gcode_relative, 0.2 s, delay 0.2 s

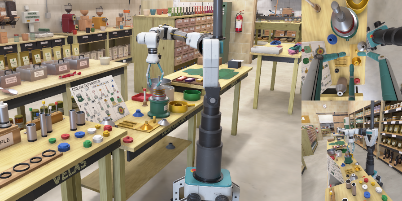R 374 -99 251, 0 -1 -100, -57 82 0, 46, tips 0 -29 199, 25 14 199, -25 15 200. Base. Camera 127 1944 773, 12 -95 -29, -99 -13 0

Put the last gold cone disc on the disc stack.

G91 G1 X5.6 Y32.4 Z-33.7 A0.0 B0.0 C0.0 S45.7
